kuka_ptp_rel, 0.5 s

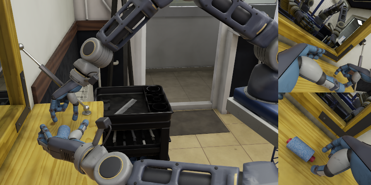R joints 16 51 2 83 52 14 -48, 857 -244 48, 4 21 -98, 98 -19 0, 27, tips 12 12 105, 13 67 106, 5 37 62, -8 34 55. L joints 31 99 82 71 17 22 -21, 865 -89 110, -14 -99 2, -99 14 7, 81, tips 12 10 103, 18 -89 104, 4 -89 105, -11 -90 102. Torso joints 558. Camera 876 500 457, -29 -86 -42, -95 32 0

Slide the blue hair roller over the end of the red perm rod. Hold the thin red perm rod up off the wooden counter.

R: PTP_REL {A1 -5.71, A2 -6.83, A3 -9.75, A4 -2.24, A5 -5.56, A6 10.11, A7 10.71}
R: GRIP(54.9)
R: SET_thumb({thumb_x 0.0, thumb_y -14.8, thumb_z 0.0})
R: SET_index({index_x -0.2, index_y 14.6, index_z -0.5})
